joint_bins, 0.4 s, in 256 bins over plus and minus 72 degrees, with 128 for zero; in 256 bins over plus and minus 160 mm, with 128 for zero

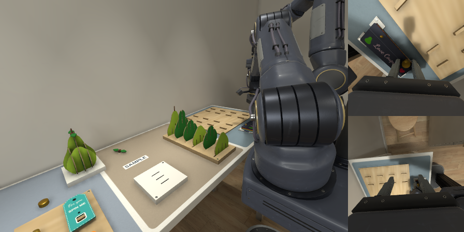R joints -15 11 -46 95 -11 67 -117, 380 -433 206, 0 0 -100, -100 -1 0, 67. L joints -65 75 -8 64 -2 59 109, 318 -288 27, 0 0 -100, 72 -70 0, 33. Torso joints 506. Base. Camera -4 543 343, 72 -61 -32, -66 -74 -8

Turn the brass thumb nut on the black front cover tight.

128 128 128 128 128 128 128 155 122 129 117 128 141 129 174 25 128 128 128 128
